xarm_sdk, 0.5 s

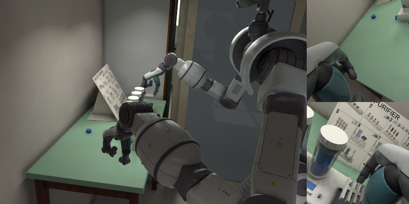R 591 -539 146, 2 1 -100, 100 9 2, 29, tips 22 23 153, 22 90 154, 9 56 79. L 562 250 134, 0 0 -100, -85 53 0, 18, tips 24 -31 133, 25 -86 136, 9 -54 93. Base. Camera 315 1028 663, 15 -93 -34, -98 -18 6
right.set_servo_cartesian([590.9, -539.5, 145.7, 178.7, -0.7, 95.2])
right.set_gripper_position(209)
right.move_thumb(21.5, 23.3, 153.0)
right.move_index(21.9, 90.4, 154.4)
right.move_middle(9.0, 55.6, 78.7)
left.set_servo_cartesian([561.6, 250.2, 133.8, -180.0, 0.0, -122.1])
left.set_gripper_position(129)
left.move_thumb(23.9, -31.3, 133.3)
left.move_index(25.5, -85.7, 135.5)
left.move_middle(8.9, -54.0, 92.9)
base.move(0.0, 0.0, 0.0)

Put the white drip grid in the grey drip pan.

right.set_servo_cartesian([593.7, -544.5, 83.2, 178.5, -0.3, 92.0])
right.set_gripper_position(100)
right.move_thumb(22.0, 35.0, 151.9)
right.move_index(23.4, 79.7, 152.7)
right.move_middle(9.0, 55.6, 78.6)
left.set_servo_cartesian([561.6, 250.5, 134.0, -180.0, 0.0, -122.1])
left.set_gripper_position(131)
left.move_thumb(24.4, -31.2, 133.3)
left.move_index(25.2, -85.1, 134.8)
left.move_middle(8.9, -54.0, 93.0)
